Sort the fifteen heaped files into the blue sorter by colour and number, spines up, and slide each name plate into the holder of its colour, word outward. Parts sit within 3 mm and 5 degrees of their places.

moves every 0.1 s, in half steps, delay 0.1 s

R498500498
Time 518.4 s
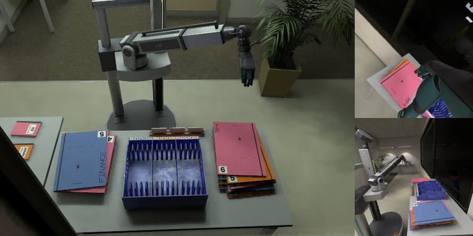C550 R597750526500600500521500402093t515490622i521603619m504605623r487605619l472601598e566709560

E507500
E525502
E553503
E584505
E613507
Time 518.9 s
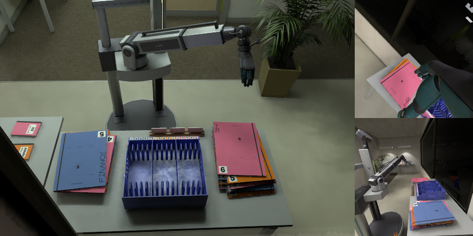C550 R597750526500600500521500402093t515490622i521603619m504605623r487605619l472601598e566709561

E637509
E656510
E666510
E669510
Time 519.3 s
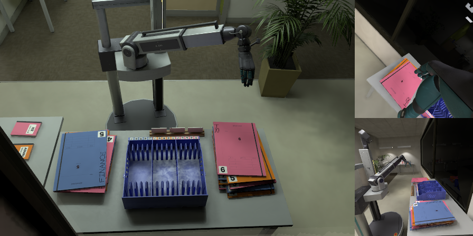C550 R597750526500600500521500402093t515490622i521603619m504605623r487605619l472601598e566709561

E664510
E652510
E632508
E605507
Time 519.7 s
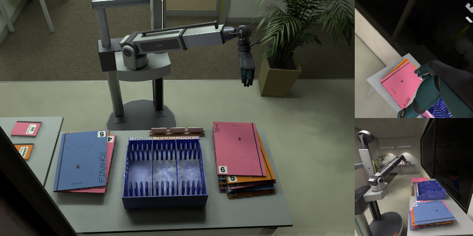C550 R597750526500600500521500402093t515490622i521603619m504605623r487605619l472601598e566709561

E574504
E542503
hold
hold
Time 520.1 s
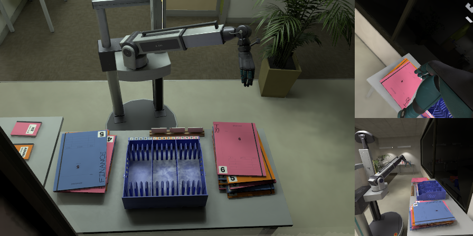C550 R597750526500600500521500402093t515490622i521603619m504605623r487605619l472601598e566709561

hold
hold
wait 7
R497498495
hold
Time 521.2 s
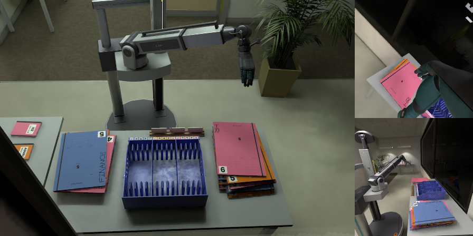C550 R597750526500600500521500402093t515490622i521603619m504605623r487605619l472601598e566709560

R497498495
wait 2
E499500
E492500
E478500
E459500
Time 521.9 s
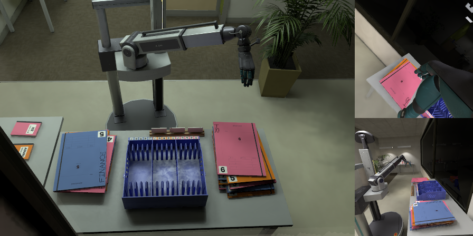C550 R597750526500600500521500402093t515490622i521603619m504605623r487605619l472601598e566709560

E438500
E417500
E396500
E378500
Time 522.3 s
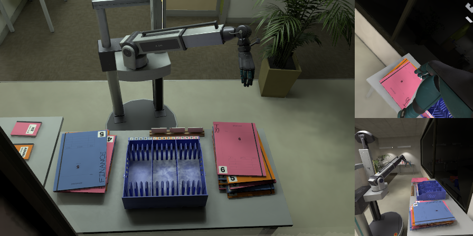C550 R597750526500600500521500402093t515490622i521603619m504605623r487605619l472601598e566709560

E360500
E346500
E333500
E323500
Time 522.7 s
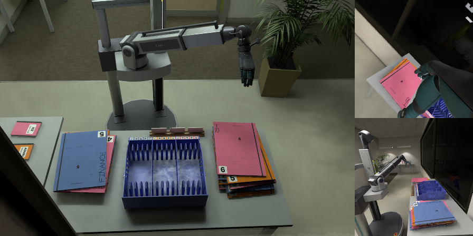C550 R597750526500600500521500402093t515490622i521603619m504605623r487605619l472601598e566709560

E314500
E309500
E306500
E306500
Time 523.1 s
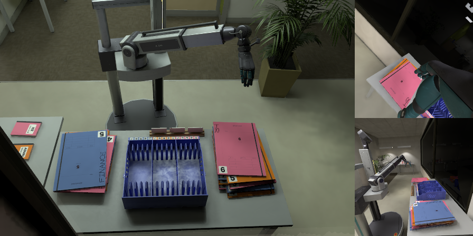C550 R597750526500600500521500402093t515490622i521603619m504605623r487605619l472601598e566709560

E310500
E315500
E324500
E335500
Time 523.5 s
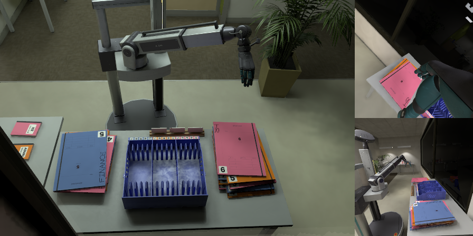C550 R597750526500600500521500402093t515490622i521603619m504605623r487605619l472601598e566709560

E348500
E363500
E380500
E400500
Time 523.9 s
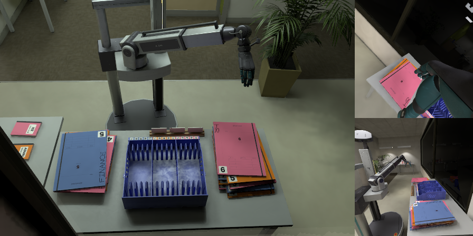C550 R597750526500600500521500402093t515490622i521603619m504605623r487605619l472601598e566709560

E420500
E441500
E463500
hold
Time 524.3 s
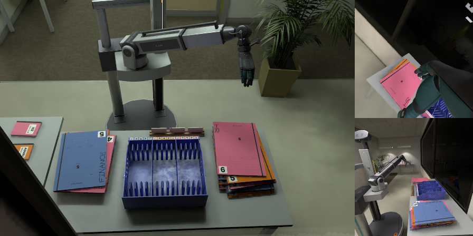C550 R597750526500600500521500402093t515490622i521603619m504605623r487605619l472601598e566709560

hold
hold
hold
hold
hold
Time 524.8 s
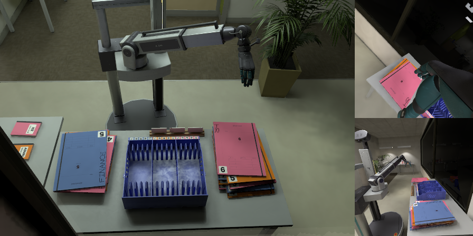C550 R597750526500600500521500402093t515490622i521603619m504605623r487605619l472601598e566709560

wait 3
E506499
E523498
E549497
E580495
E609494
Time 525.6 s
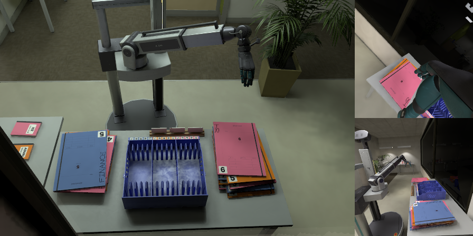C550 R597750526500600500521500402093t515490622i521603619m504605623r487605619l472601598e566709560

E634492
E653491
E665490
E671490
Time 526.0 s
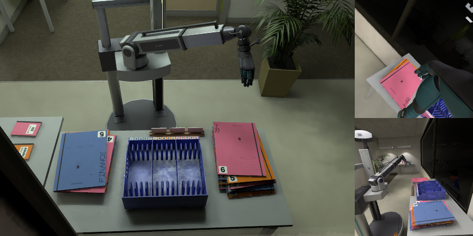C550 R597750526500600500521500402093t515490622i521603619m504605623r487605619l472601598e566709560

E668490
E658490
E641491
E617493
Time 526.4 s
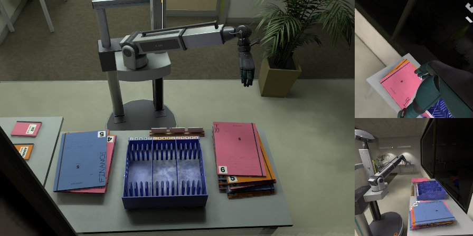C550 R597750526500600500521500402093t515490622i521603619m504605623r487605619l472601598e566709560

E589495
E556497
hold
hold
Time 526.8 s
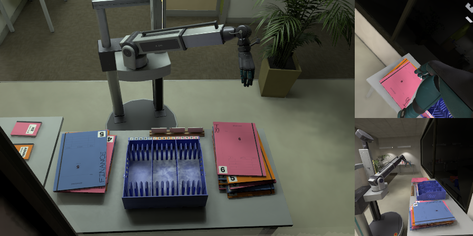C550 R597750526500600500521500402093t515490622i521603619m504605623r487605619l472601598e566709560

hold
hold
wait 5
R498496498
R498486498e502488500
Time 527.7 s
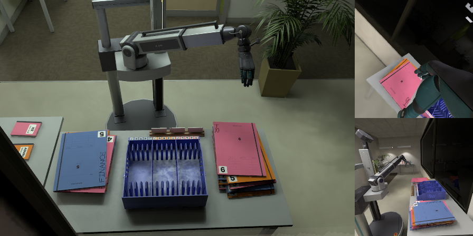C550 R597750526500600500521500402093t515490622i521603619m504605623r487605619l472601598e566708560

R498472496e502472500
R498460496e502460500
R498450498e502450500
R498444498e502446500
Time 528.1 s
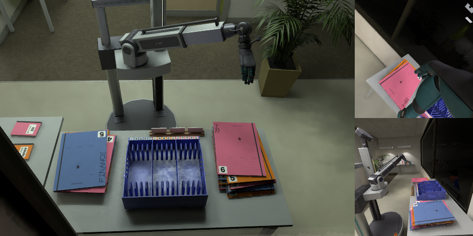C550 R597743526500600500521500402093t515490622i521603619m504605623r487605619l472601598e566700560

R498446498e502448500
R498450496e502452498
R498454496e504454500
R498454498e502456500
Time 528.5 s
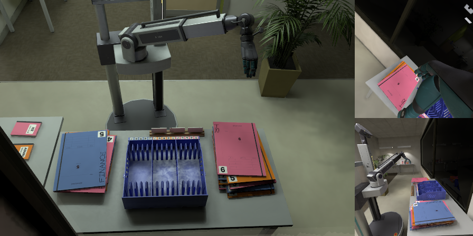C550 R597732526500600500521500402093t515490622i521603619m504605623r487605619l472601598e566690560

R498458498e502460500
R498462498e502464500
R498468496e502468500
R498464496e502464500
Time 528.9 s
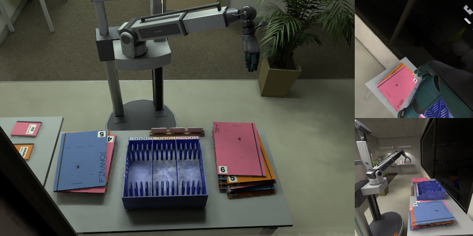C550 R597724526500600500521500402093t515490622i521603619m504605623r487605619l472601598e566682560

R498464498e502464500
R498472498e502472500
R498486498
hold
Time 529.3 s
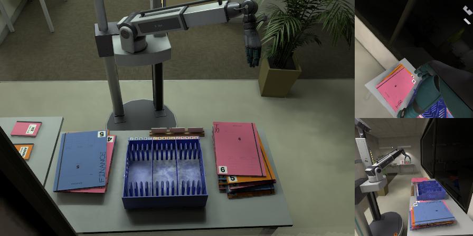C550 R597718526500600500521500402093t515490622i521603619m504605623r487605619l472601598e566676560

hold
hold
hold
hold
B496503500
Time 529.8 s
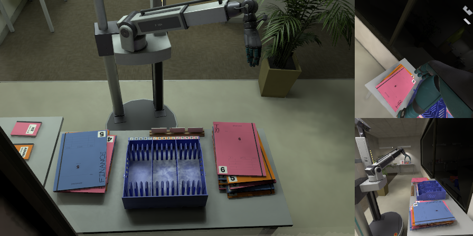C550 R597718526500600500521500402093t515490622i521603619m504605623r487605619l472601598e566676560

B488509500
B478516500
B470521500
B464525500
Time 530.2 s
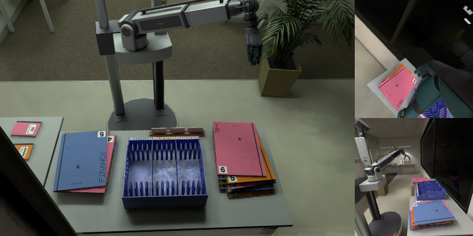C550 R600718532500600501521501402093t515490622i521603619m504605623r487605619l472601598e570676570

B461528501
R496498498 B461529501
B462527500
B467524500
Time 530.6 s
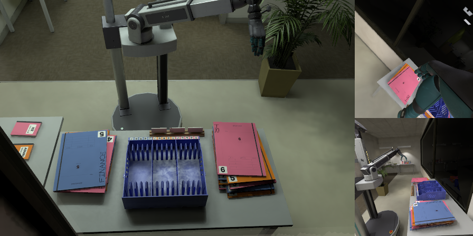C550 R609718551499600500521500402093t515490622i521603619m504605623r487605619l472601598e578676588

B473519500
B482513500
B491506500
hold
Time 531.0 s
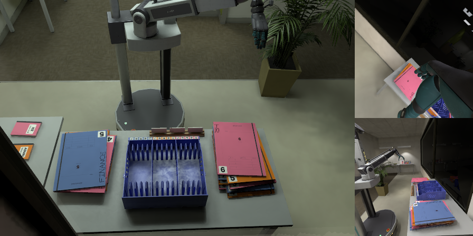C550 R613717562500600500521500402093t515490622i521603619m504605623r487605619l472601598e582676596

hold
hold
hold
hold
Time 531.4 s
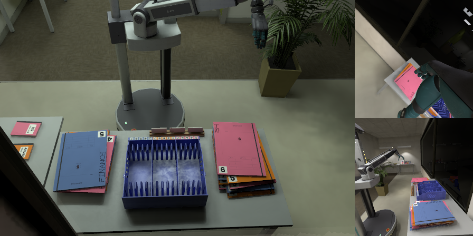C550 R613718562500600500521500402093t515490622i521603619m504605623r487605619l472601598e582676597

hold
hold
R475500486502496494500t500503500i500497501m500497500r500497500l500498501
R454500476503494490500t500507500i500494502m500493500r500493500l500495503
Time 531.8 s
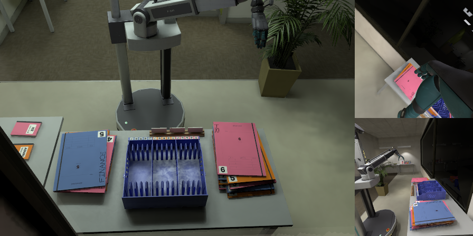C550 R612718562501600501522500402093t515491622i521603619m504605623r487605620l472601599e580676596

R436500469503492486500t500510500i500491503m500490500r500490500l500493504
R434502469503490484500t500511500i500490503m500489500r500489500l500494503
R426504466503490482500t500511500i500489502m500489500r500489500l501493503
R422504464503490482500t500511500i500489501m500489500r500489500l501492503
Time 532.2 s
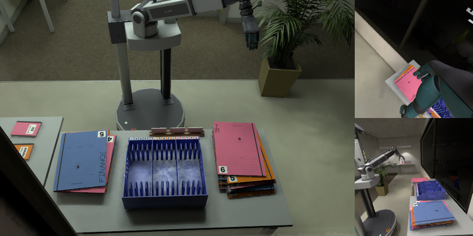C550 R599718556512599503528500404074t515503622i521591622m504592623r488592620l472593603e561678591

R417504462502490480500t500510500i500489501m500489500r500489500l501491503
R411506459500492480500t500508500i500490500m500489500r500489500l500490503
R405508459498494478500t500506500i500489500m500488500r500489500l500491502
R403508457496496478500t500505500i500490500m500488500r500489500l500491502
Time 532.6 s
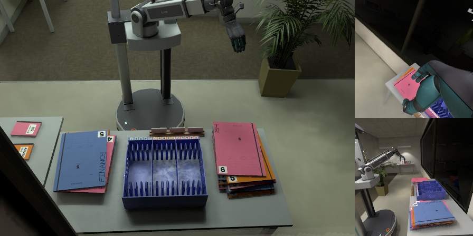C550 R581719548527596504534495406049t515514622i521578623m504578623r488578620l472582606e537683585

R401508452494498477500t500506500i500490500m500488500r500489500l500491501
R406506443492500475500t500507500i500495500m500495500r500494500l500492501
R414498423490504475500t500508500i500494500m500495500r500494500l500492500
R421488404490506475500t500508500i500496500m500497500l500494500
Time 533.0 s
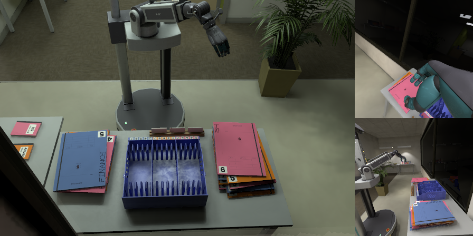C550 R562720537543590499532483407032t515521622i521569623m504568623r488568620l472571608e514690579

R418488392490510475500t500505500
R408494387488512475500t500505500
R396502390486516477500t500503499i500498500m500499500
R386506391486520477500t500508498i500495499m500498499
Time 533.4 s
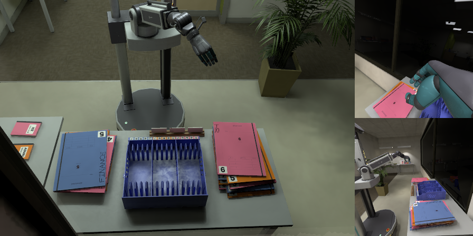C550 R544718514558580488521471407023t515528622i521565623m504565623r488565620l472568608e496696565

R376514394486522477500t500501500i500499500m500500499
R369524400486526477500t500501500i500501500m500501500
R365532408486530479500
R360538415485532481500
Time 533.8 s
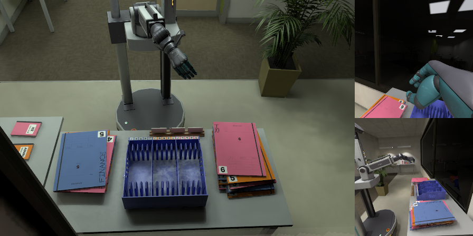C550 R517721493567568469499459409020t515530622i521564623m504565623r488565620l472568608e476706556

R357544425487534481500
R356548435489536481500
R358550445489538483500
R361552455491538485500
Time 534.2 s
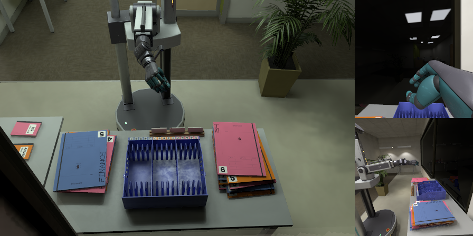C550 R487730478565554447471453416020t515530622i521565623m504566623r488565620l472568608e459720552

R364552466493540487500
R366550472493542487500
R371546482495542490500
R375544489497544490500
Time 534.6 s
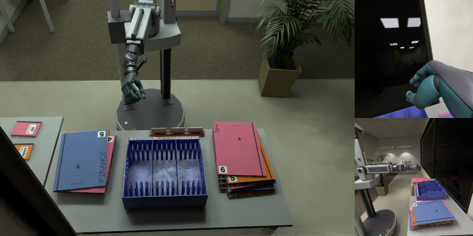C550 R457739472552545427444453431020t515530622i521565623m504566623r488565620l472568608e447731552

R378542497499544490500
R381538503501542492500
R393534508503538492500
R407532511505536492500
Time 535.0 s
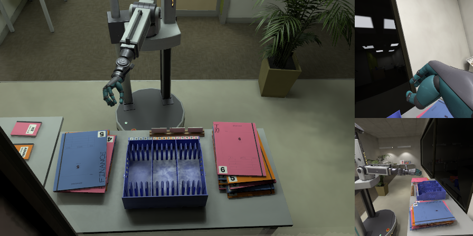C550 R431746473532542415424458451020t515530622i521565623m504566623r488565620l472568608e439737554

R407534509507536492500
R395540504509536491500
R389542488511536491500
R390538466511536491500
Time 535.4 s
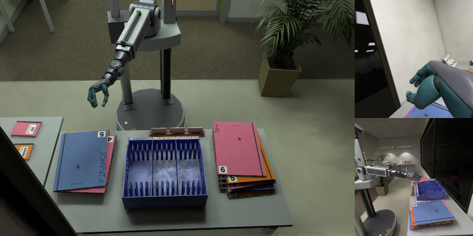C550 R408753474512544411411465470020t515530622i521565623m504566623r488565620l472568608e432741551

R397534452513534489500
R404532449513532487500
R408530449513530487500
R409528451515528487500
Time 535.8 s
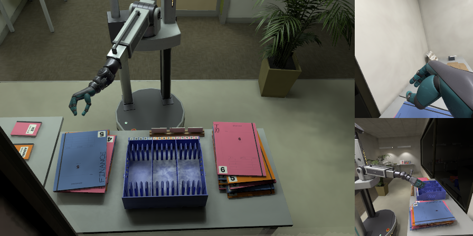C550 R386761465496552414404476489020t515530622i521565623m504566623r488565620l472568608e421742536

R413526453515524487500
R419526454515522487500
R421524456515520485500
R425522458513516485500
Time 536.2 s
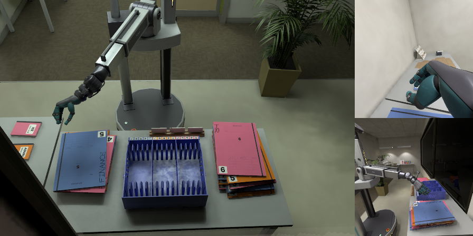C550 R370766458489560421401485502020t515530622i521565623m504566623r488565620l472568608e412741524

R431520463513514487500
R432522467513514487500
R440520469511512487500
R444518474509510487500
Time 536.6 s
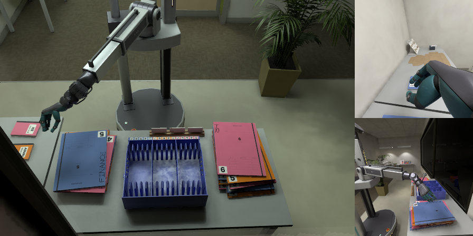C550 R353772450489569428401496512020t515530622i521565623m504566623r488565620l472568608e396739508

R459512481509506491500
R483504491
hold
hold
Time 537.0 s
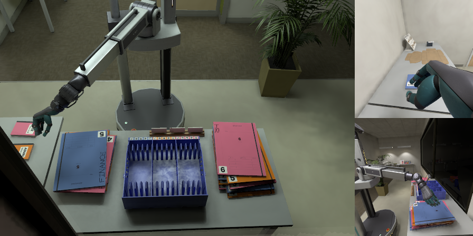C550 R348774448490572431401500514020t515530622i521565623m504566623r488565620l472568608e391738503

hold
R500500498
hold
R502500500
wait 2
R502500498
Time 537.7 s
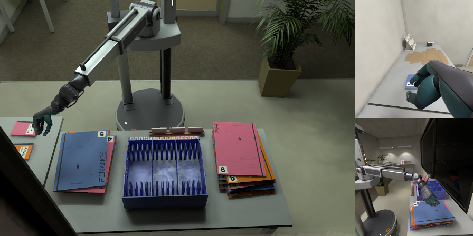C550 R348774448490572431401500514020t515530622i521565623m504566623r488565620l472568608e391738503

hold
R502506498t500497500i500503500m500502500r500502500l500502500
R510534497r500503500l500503500
R519564493m500502500
R525586490
R529594488
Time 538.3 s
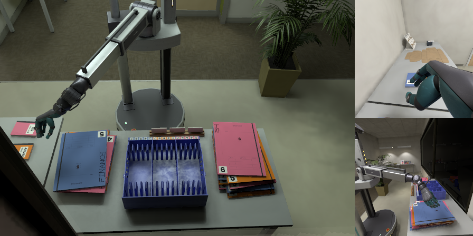C550 R350781447490572431401500514025t515528622i521567623m504567623r488568620l472570608e393744503

R531598488
R529598490
R529598490500502500500
R529596490
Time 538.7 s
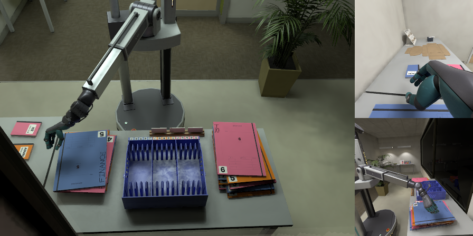C550 R356803445490572431401500515025t515527622i521568623m504568623r488568620l472570608e399766500

R523588492
R517576493
R510558495
R506540498
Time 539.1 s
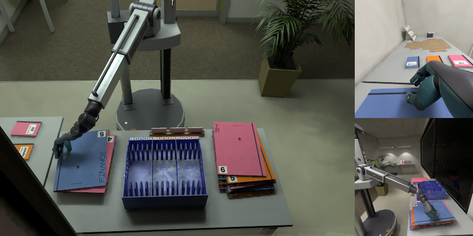C550 R360819443489572431401500515025t515527622i521568623m504568623r488568620l472570608e402778498

R502522500l499499500
hold
hold
Rr497501500l496498501
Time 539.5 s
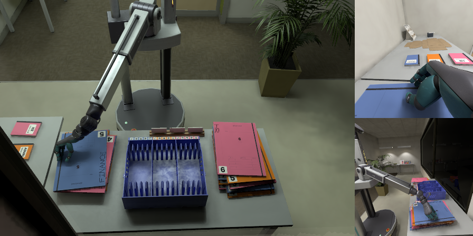C550 R361823444488572432401498515025t515527622i521568623m504568623r490568619l476570607e402782498

R500514496498500496500l495498501
R496496496r496501500l494499501
R488480497r497501500
R466478495r498501501l495498500
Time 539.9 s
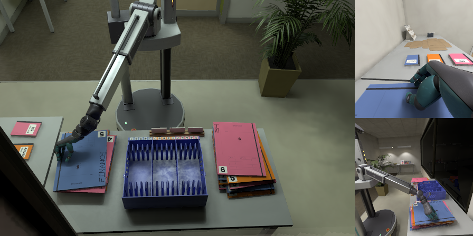C550 R360822443489572432401499515025t515527622i521568623m504568623r487569619l473569608e401780498

R448486492r500500501l498501500
R446506492r501499500l501502500
R462520495l502502500
R500518500
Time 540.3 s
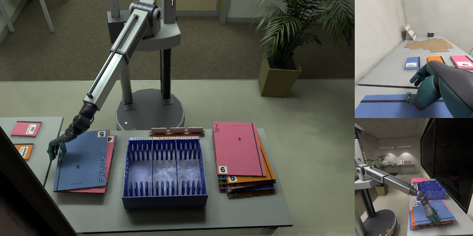C550 R351821442490572431401500515025t515527622i521568623m504568623r487569620l471571608e393780496

R536510505l501501500
R556504508500500500500l500501500
R560502507
R560500504l499500500
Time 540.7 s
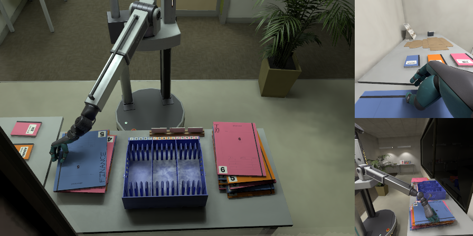C550 R358823443490572431401500515025t515527622i521568623m504568623r487568619l473572608e401781498

R554500506
R534502503
R514502501
hold
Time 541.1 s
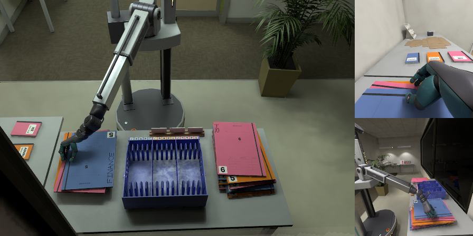C550 R366823444489572431401500515025t515527622i521568623m504568623r487569619l472573608e407781499

hold
R518500499
R536500503l499499499
R546500505l499498499
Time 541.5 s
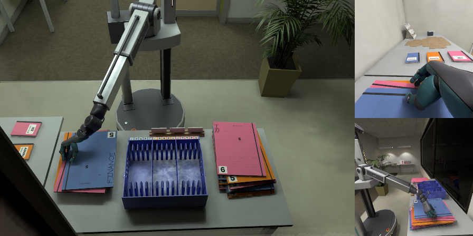C550 R369823444490572431401500515025t515527622i521568623m504568623r487569619l472573608e410781500

R540496505500500500500
R525474508502496504500l500496499
R517452517501492510500
R537446541504484524500l501496500
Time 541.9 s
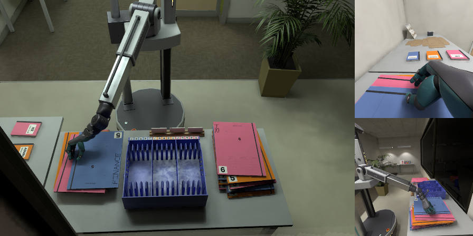C550 R376819446489572431401498513026t515527622i521568623m504568623r487568619l472570607e416777503

R567452565505476538500l501498501
R586458579507472547500l501499501
R590462579507472547500
R590470579507470547500l500502500
